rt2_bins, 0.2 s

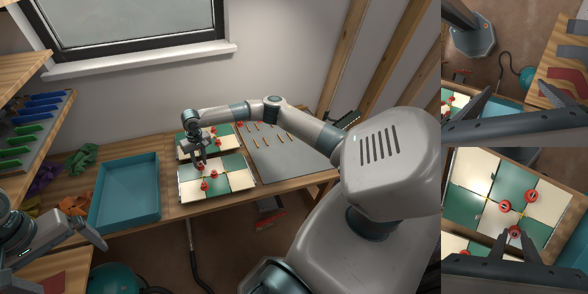R 658 -17 84, 0 0 -100, 22 98 0, 35. L 435 479 315, 0 0 -100, 0 100 0, 128. Base. Camera 88 289 817, 56 -43 -70, -65 -75 -6

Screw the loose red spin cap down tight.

0 128 128 126 128 128 128 185 128 128 128 128 128 128 0 128 128 128
